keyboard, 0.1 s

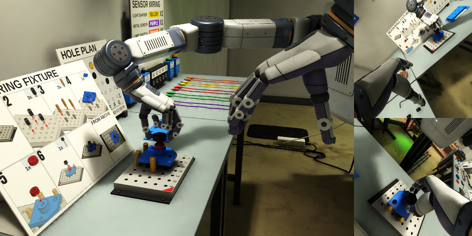R -46 313 769, 0 100 0, 100 0 -4, 39, tips 15 20 124, 24 74 125, 6 74 125, -10 40 66, -22 39 59. L 143 163 417, 0 100 0, 91 0 -43, 96, tips 15 12 123, 21 -106 124, 4 -106 125, -13 -107 122, -28 -104 102. Base. Camera 415, 0 33 94, 100 1 0

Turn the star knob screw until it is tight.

R> a1 x8
